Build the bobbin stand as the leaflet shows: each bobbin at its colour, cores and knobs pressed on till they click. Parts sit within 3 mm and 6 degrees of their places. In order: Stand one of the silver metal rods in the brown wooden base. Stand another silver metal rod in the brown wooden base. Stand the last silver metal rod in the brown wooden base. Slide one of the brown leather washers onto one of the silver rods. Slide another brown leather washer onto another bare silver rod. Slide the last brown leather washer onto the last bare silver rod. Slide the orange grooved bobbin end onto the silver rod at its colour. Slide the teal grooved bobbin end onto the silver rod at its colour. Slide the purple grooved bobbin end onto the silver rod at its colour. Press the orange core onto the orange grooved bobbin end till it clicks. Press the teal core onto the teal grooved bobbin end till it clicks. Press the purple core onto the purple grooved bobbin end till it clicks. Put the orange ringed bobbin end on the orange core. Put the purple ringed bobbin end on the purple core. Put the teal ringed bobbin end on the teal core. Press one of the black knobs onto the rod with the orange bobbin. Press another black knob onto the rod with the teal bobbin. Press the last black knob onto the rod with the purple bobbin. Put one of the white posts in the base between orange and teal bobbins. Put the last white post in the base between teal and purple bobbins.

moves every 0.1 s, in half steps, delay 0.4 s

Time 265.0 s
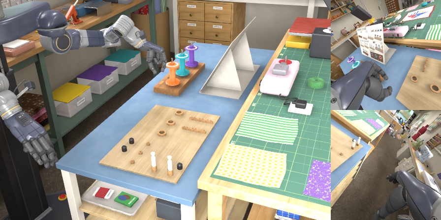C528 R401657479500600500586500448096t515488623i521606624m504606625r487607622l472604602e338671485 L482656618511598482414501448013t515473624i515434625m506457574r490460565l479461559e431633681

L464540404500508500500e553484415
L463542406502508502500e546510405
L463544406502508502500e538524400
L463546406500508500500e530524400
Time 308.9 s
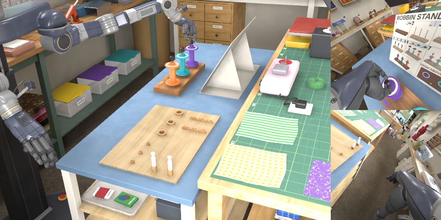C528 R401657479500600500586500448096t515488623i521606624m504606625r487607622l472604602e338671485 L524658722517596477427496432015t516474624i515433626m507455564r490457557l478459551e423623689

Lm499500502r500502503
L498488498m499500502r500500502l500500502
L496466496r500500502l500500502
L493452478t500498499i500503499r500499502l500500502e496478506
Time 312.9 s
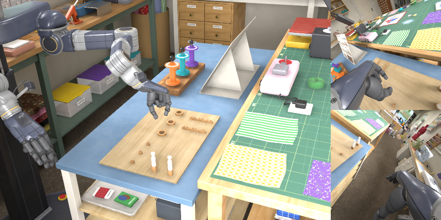C528 R401657479500600500586500448096t515488623i521606624m504606625r487607622l472604602e338671485 L487665537509598483414499449013t515473625i515434625m506457574r490460566l479461560e453618607

L486520439500504500500
L490516463
L497508486
L500500500498500498500
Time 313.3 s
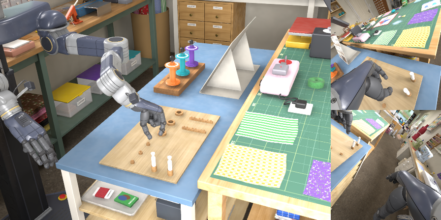C528 R401657479500600500586500448096t515488623i521606624m504606625r487607622l472604602e338671485 L483671515508598485412500452013t515473625i515434625m506457574r490460566l479461560e442621586

hold
hold
hold
hold
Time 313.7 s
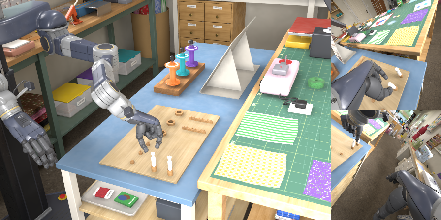C528 R401657479500600500586500448096t515488623i521606624m504606625r487607622l472604602e338671485 L481674508508599485412500453013t515473625i515434625m506457574r490460566l479461560e438622580

L500500506
hold
hold
hold
L500514504
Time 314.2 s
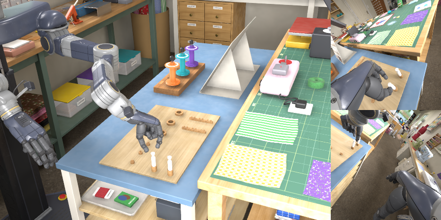C528 R400657479500600501586500448096t515488623i521606624m504606625r487607622l472604602e338671485 L481674508508598485412500453013t515473625i515434625m506457574r490460566l479461560e439623581

L500528504
L500536504e496512498
L500534502
L500528504
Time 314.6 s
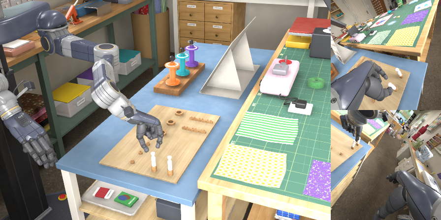C528 R400657479500600501586500448096t515488623i521606624m504606625r487607622l472604602e338671485 L481675508509598485412500453013t515473625i515434625m506457574r490460566l479461560e439623581

L498522504
L498512504
hold
hold
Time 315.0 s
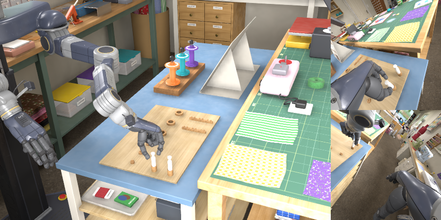C528 R401657479500600501586500448096t515488623i521606624m504606625r487607622l472604602e338671485 L481683508508598485412500453013t515473625i515434625m506457574r490460566l479461560e438626581

Lt500495500i500503500
Lt500494500i500504500
Li500504500
Lt500495500i500504500
Lt500495500i500504500
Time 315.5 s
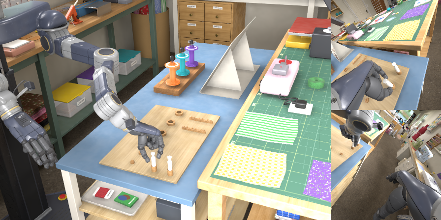C528 R400657479500600501586500448096t515488623i521606624m504606625r487607622l472604602e338671485 L481684508509598485412500453013t515473625i515434625m506457574r490460566l479461560e438627581

Lt500495500i501505500
Lt500499499i500501499
Lt501495498i501505498m500500499r500500499l500500499
L500498502t501490496i501509497m500500497r500500497l501500497
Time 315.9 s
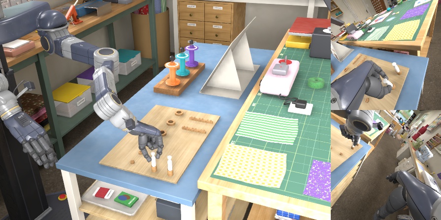C528 R401657479500600501586500448096t515488623i521606624m504606625r487607622l472604602e338671485 L481684508508598485412500453003t515466625i515439626m506457574r490460566l479461560e438627581

L500488502t501488496i502511497
L498474502m500500497r500500497l501499497
L498464504m500500497r500500497l501500497
L500458504m500500497
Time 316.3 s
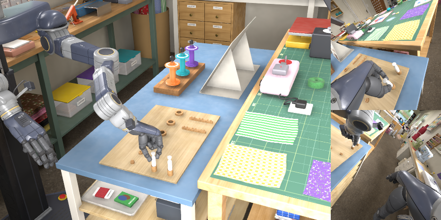C528 R401657479500600501586500448096t515488623i521606624m504606625r487607622l472604602e338671485 L481684508508598485412500453002t515465624i516440625m506457573r490460565l479461559e438627581

L500460504m500500497r500500497l500500498
L500466504
L498480504m500500497r499500497l500500498
hold
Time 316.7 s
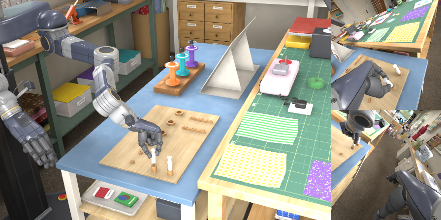C528 R400657479500600501586500448096t515488623i521606624m504606625r487607622l472604602e338671485 L481677508508598485412500453001t515464624i516440625m506457569r491460561l480461555e439624581

Lm500500497r500499498l500499498
L500498502
Lm500499498
L498498506m500499498r499499499l500499499
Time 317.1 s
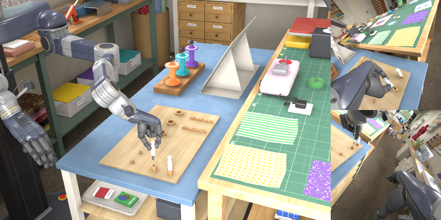C528 R401657479500600501586500448096t515488623i521606624m504606625r487607622l472604602e338671485 L481673508508598485412500453001t515464624i516440625m506456566r490460558l479460553e439622581

L491492523
L483488545500498500500e530494540
L476486573500496500500r500498499e542492567
L469486592500494500500e545496583
L464488602500494500500e541500587
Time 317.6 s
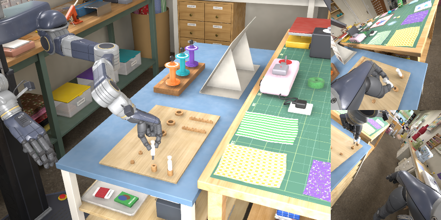C528 R400658479500600501586500448096t515488623i521606624m504606625r487607622l472604602e338671485 L480672510509598485412500453001t515464624i516440625m506455563r490459557l478459551e441622583

L462488604502494500500
L462488604502494502500e527490584
L462488602502494502500e519458579
L462488604e512436577
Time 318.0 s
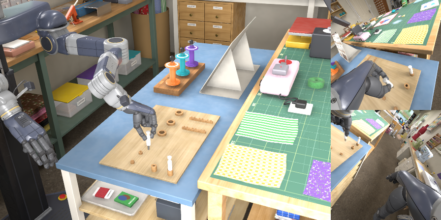C528 R401657479500600501586500448096t515488623i521606624m504606625r487607622l472604602e338671485 L475670525510598484413501450001t515464624i516440625m506455563r490457556l478459551e450621600

L462488604502496500500e503424578
L462488604502494500500e494418574
L462488606502492502500t502490497e488428575
L464490606502494502500e485456581
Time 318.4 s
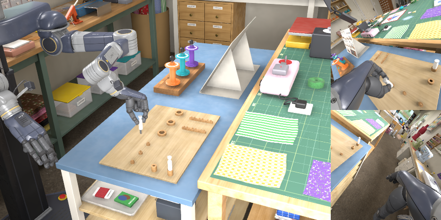C528 R401657479500600501586500448096t515488623i521606624m504606625r487607622l472604602e338671485 L467667547511598485415501447001t515464624i516440625m506455563r490457556l478459551e454613618

L468492606502494502500e487496585
L472492607502494502500e488534595
L476492607502494500500e484546605
L482492607502494500500
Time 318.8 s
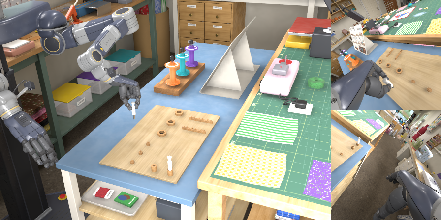C528 R401657479500600500586500448096t515488623i521606624m504606625r487607622l472604602e338671485 L458665572512598486418502443002t516464624i516440625m506455563r490457556l478459551e452599636

L488494607502492500500
L494496608500492500500
L498498608500494500500
L506500607502494498500
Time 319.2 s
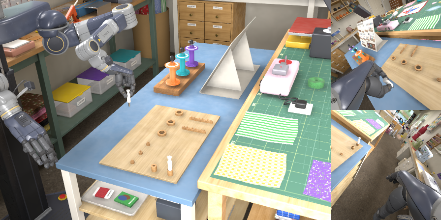C528 R401657479500600501586500448096t515488623i521606624m504606625r487607622l472604602e338671485 L454663593512598487420502440002t516464624i516440625m506455563r490457556l478459551e447606658

L514502607502492498500
L522504605502492500500
L530506602502492500500
L538508598502492498500e391510544
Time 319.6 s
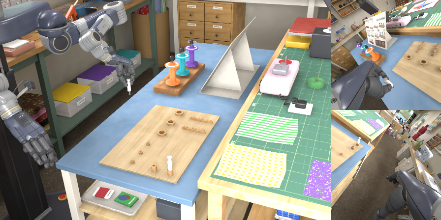C528 R401657479500600501586500448096t515488623i521606624m504606625r487607622l472604602e338671485 L453663619513598488423503436002t516464624i516440625m506455563r490457556l478459551e428607685

L543508593500492498500
L536506566500494498500e451534513
L526502538e482582505
L520502527502498498500e496640496
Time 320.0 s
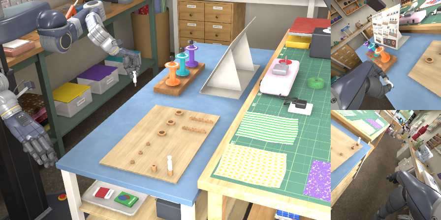C528 R401657479500600500586500448096t515488623i521606624m504606625r487607622l472604602e338671485 L459664639514599490427503432002t516464624i516440625m506455563r490457556l478459551e401610699

L516504527e499646482
L514506527500496500500e499608476
L516504527e499568480
L530506542502496498500e497558480
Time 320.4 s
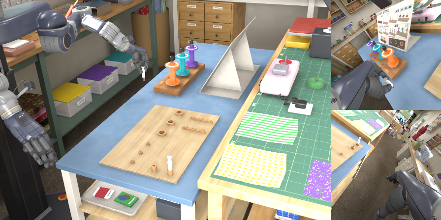C528 R401657479500600500586500448096t515488623i521606624m504606625r487607622l472604602e338671485 L467665652515598491429504430002t516464624i516440625m506455563r490457556l478459551e393628701

L546512565502494498500e497550480
L559516580502492500500e499530490
L563514586502492498500e504504498
L561514584500494498500e508494500
